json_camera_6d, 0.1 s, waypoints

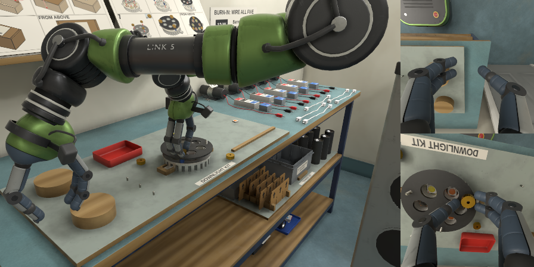R -48 38 823, -3 93 36, -45 31 -84, 24, tips 0 -21 145, 12 20 147, -12 20 146. L -229 114 496, 0 93 38, -71 26 -65, 36, tips 0 27 145, 12 -26 147, -12 -26 146. Base. Camera 425, 0 -93 -38
{"right": {"position": [-0.048, 0.038, 0.823], "rotation": [0.893, 0.186, -0.410, -0.450, 0.311, -0.837], "gripper": 0.024, "thumb": [0.000, -0.021, 0.145], "index": [0.012, 0.020, 0.147], "middle": [-0.012, 0.020, 0.146]}, "left": {"position": [-0.229, 0.114, 0.496], "rotation": [0.703, 0.268, -0.659, -0.711, 0.264, -0.651], "gripper": 0.036, "thumb": [0.000, 0.027, 0.145], "index": [0.012, -0.026, 0.147], "middle": [-0.012, -0.026, 0.146]}, "base": [0.000, 0.000, 0.000]}

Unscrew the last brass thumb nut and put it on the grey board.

{"right": {"position": [-0.047, 0.037, 0.822], "rotation": [0.395, 0.353, -0.848, -0.919, 0.126, -0.375], "gripper": 0.024, "thumb": [0.000, -0.022, 0.145], "index": [0.012, 0.020, 0.147], "middle": [-0.012, 0.021, 0.147]}, "left": {"position": [-0.230, 0.113, 0.496], "rotation": [0.711, 0.266, -0.651, -0.703, 0.272, -0.656], "gripper": 0.036, "thumb": [0.000, 0.027, 0.145], "index": [0.012, -0.026, 0.147], "middle": [-0.012, -0.026, 0.146]}, "base": [0.000, 0.000, 0.000]}
